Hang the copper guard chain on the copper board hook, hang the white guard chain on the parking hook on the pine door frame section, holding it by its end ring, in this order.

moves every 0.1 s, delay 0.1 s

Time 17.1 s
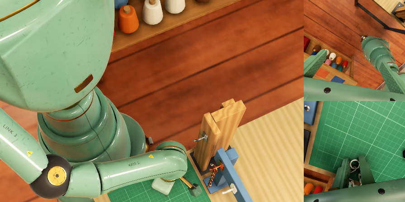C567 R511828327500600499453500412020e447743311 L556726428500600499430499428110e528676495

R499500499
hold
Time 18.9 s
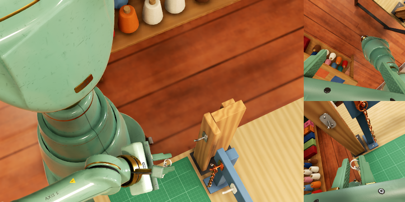C567 R511776327569565532525520405020e408734283 L555726428500600499430499428110e528677495

R513469511498491476500
R519482515498494479500
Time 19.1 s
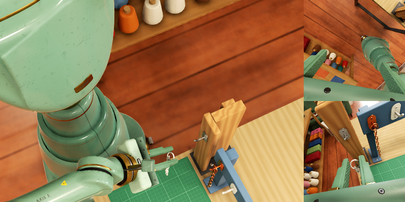C567 R513767329578551537536512407020e403735283 L555726428500600499430499428110e528677495

R519493514498496483500
R515498511498497488500
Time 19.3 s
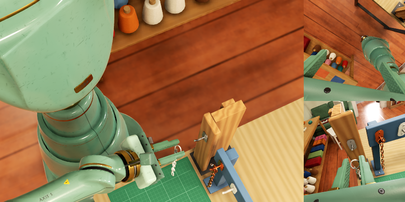C567 R517765333583540539541505409020e404738284 L555726428500600499430499428110e528676495

R507500506499499493500
hold
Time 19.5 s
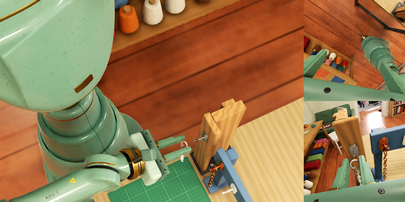C567 R520765335585535540543500410020e406740286 L556726428500600499430499428110e528676495

R500500500
hold
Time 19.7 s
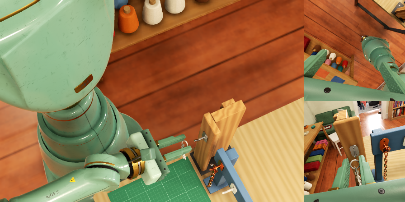C567 R520765335585534540543500410020e406742287 L555726428500600499430499428110e528676495

hold
R504500502
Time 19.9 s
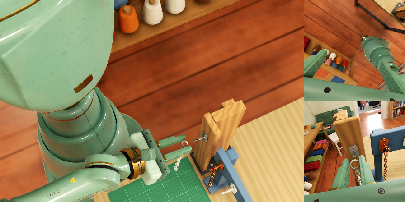C567 R520765335585534540543500410020e406742287 L556726428500600499430499428110e528676495

R507501504
R509501504
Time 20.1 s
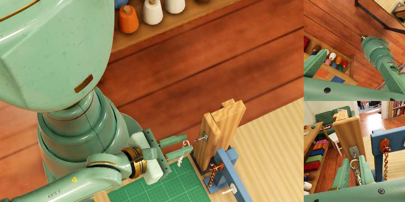C567 R522765335585534540543500410020e407742287 L555726428500600499430499428110e528676495

R510502504
R510503505e512499502
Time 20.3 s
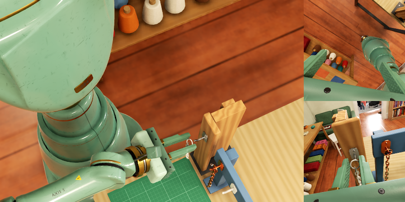C567 R524765336585534540543500410020e409743288 L556726428500600499430499428110e528676495

R509505505e511500503
R508506504e509503504
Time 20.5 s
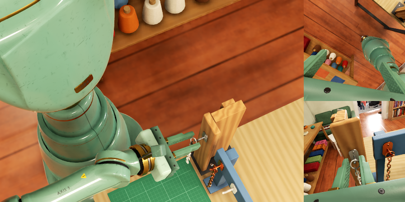C567 R526766337585534540543500410020e412743288 L556726428500600499430499428110e528677495

R506506503e507503504
R504504503e505502503
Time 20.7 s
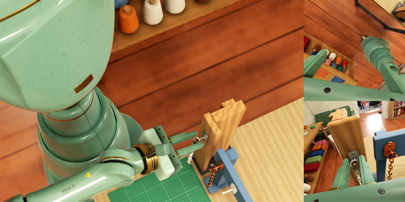C567 R528768338585534540543500410020e414743289 L556726428500600499430499428110e528677495

R502503502e503502503
R501502501e501502502
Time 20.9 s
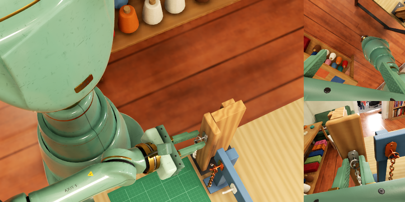C567 R529769339585534540543500410020e415744290 L556726428500600499430499428110e528676495

Re500501500
hold
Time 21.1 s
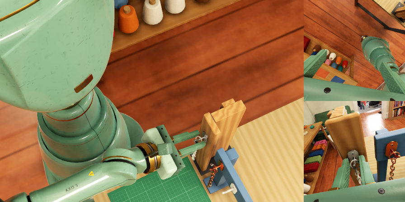C567 R529769339585534540543500410020e415744290 L555726428500600499430499428110e528676495

hold
R500500499500500500518
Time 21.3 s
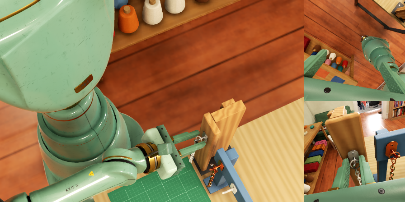C567 R529769339585534540543500410020e415744290 L555726428500600499430499428110e528677495

hold
R499500500
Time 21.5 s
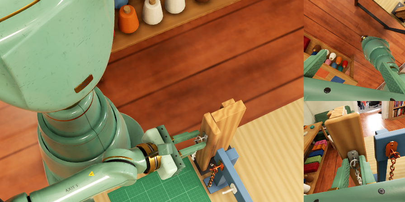C567 R529769339585534540543500410038e415744290 L555726428500600499430499428110e528677495

hold
R498499500
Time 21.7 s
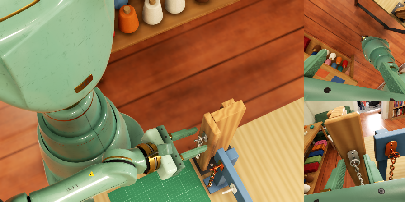C567 R529769339585534540543500410038e415744290 L556726428500600499430499428110e528677495

R493496497
R486493493
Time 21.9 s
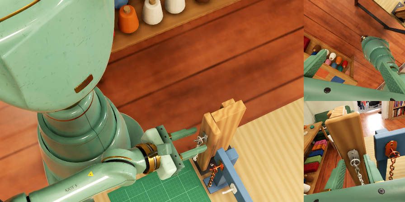C567 R528769339585534540543500410038e415744290 L556726428500600499430499428110e528677495

R479490490
R475487488
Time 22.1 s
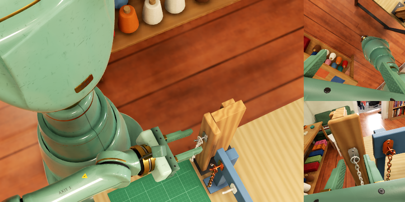C567 R525767337585534540542500409038e412743289 L556726428500600499430499428110e528677495

R472484487
R471483486
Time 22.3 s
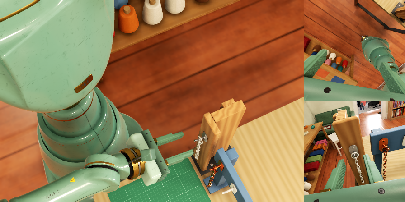C567 R519764334585534540542500409038e406741286 L555726428500600499430499428110e528677495

R471482486
R473483488
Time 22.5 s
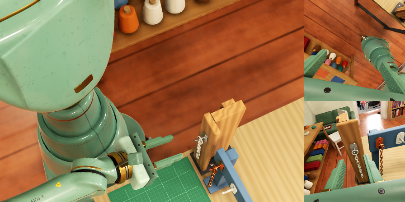C567 R512760330585534540542500409038e400738283 L556726428500600499430499428110e528677495

R483489493
hold
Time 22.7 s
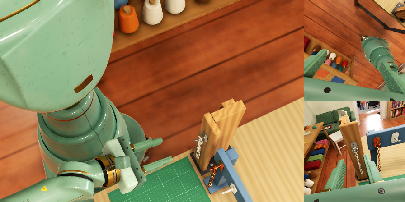C567 R507757328585534540542500409038e393733281 L555726428500600499430499428110e528677495

hold
hold
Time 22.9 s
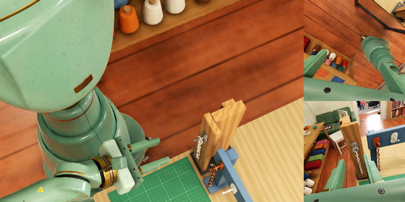C567 R506756328585534540542500409038e392732281 L555726428500600499430499428110e528677495

hold
hold
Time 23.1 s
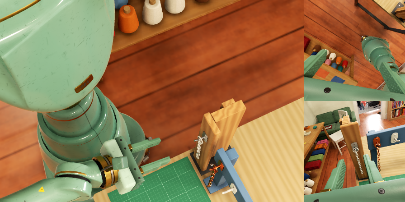C567 R507757328585534540543500409038e392732281 L556726428500600499430499428110e528677495

hold
hold
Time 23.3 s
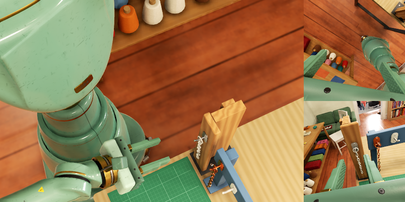C567 R506756328585534540543500410038e392732281 L555726428500600499430499428110e528677495

hold
hold
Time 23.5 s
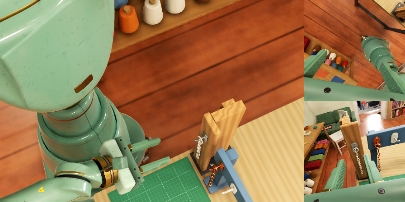C567 R507757328585534540543500410038e392732281 L556726428500600499430499428110e528677495

R499499500
hold
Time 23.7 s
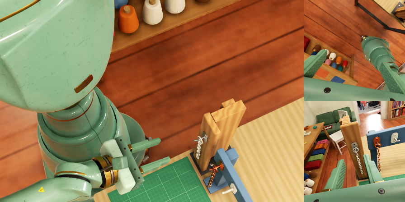C567 R506757328585534540543500410038e392732281 L555726428500600499430499428110e528677495

hold
hold
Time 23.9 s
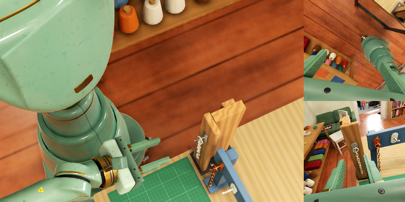C567 R506756328585534540543500410038e392732281 L555726428500600499430499428110e528677495

done
